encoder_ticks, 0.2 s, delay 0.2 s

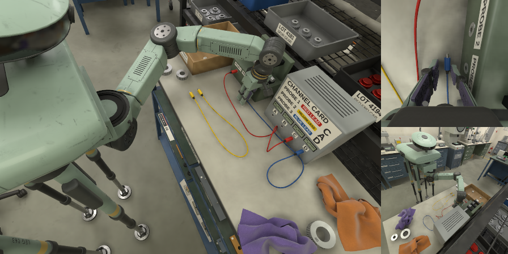R joints -40 105 81 93 80 102 41, 752 -47 21, 3 12 -99, 100 -9 2, 27. Torso joints 552. Base. Camera 223 -391 651, 33 44 -84, 85 -52 6
1593,3241,2973,3104,2957,3212,2513,27,552,0,0,2048

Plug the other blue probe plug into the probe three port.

1598,3242,2976,3098,2952,3219,2516,0,552,0,0,2048
